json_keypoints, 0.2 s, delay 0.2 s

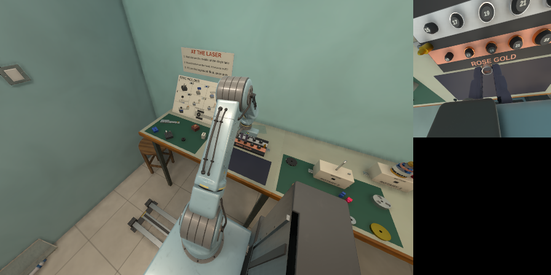R 90 -540 64, 0 1 -100, -100 1 0, 17. Base. Camera -19 112 648, 36 -64 -68, -87 -49 0
{"arm": {"points": [90.0, -540.8, 184.0, 108.6, -539.6, 64.0, 71.6, -539.4, 64.0]}, "base": [0.0, 0.0, 0.000]}

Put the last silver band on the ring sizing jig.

{"arm": {"points": [153.7, -604.6, 177.3, 164.1, -603.7, 57.4, 144.1, -603.6, 57.3]}, "base": [-0.2, 0.0, 0.000]}
